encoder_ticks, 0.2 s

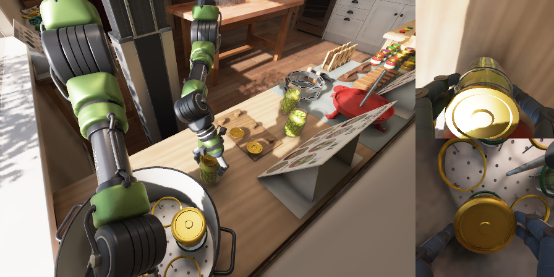R joints 15 43 31 -42 -73 -85, 654 -445 127, 0 0 -100, 13 99 0, 84, tips 0 -51 145, 12 50 147, -12 50 146. L joints -45 14 70 -36 -64 -113, 481 -91 82, 0 -1 -100, 98 21 0, 70, tips 0 44 145, 12 -43 147, -12 -44 146. Torso joints 793. Base. Camera 787 -332 641, -54 41 -73, 62 79 -2
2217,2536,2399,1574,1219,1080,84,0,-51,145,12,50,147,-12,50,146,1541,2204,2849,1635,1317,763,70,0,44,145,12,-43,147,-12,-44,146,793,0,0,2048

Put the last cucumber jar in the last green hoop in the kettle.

2217,2515,2459,1581,1189,1054,87,0,-53,145,12,52,147,-12,52,146,1541,2198,2883,1642,1294,746,73,0,46,145,12,-45,147,-12,-46,146,792,0,0,2048
